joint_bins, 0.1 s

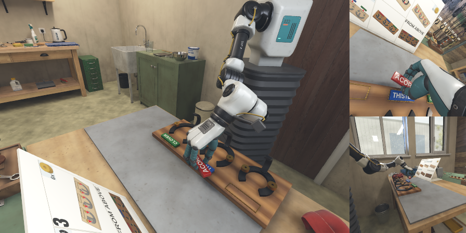R joints 31 19 65 -17 -81 64, 533 -486 77, -1 1 -100, 31 -95 -1, 21, tips 15 27 124, 24 63 125, 6 62 125, -10 42 56, -22 42 51. Torso joints 442. Base. Camera 894 -613 447, -86 10 -50, 9 99 5

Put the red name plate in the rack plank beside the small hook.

135 119 119 121 136 122 16 128 128 128 128 128 128 128 128 128 128 128 128 128 128 128 128 128 128 128
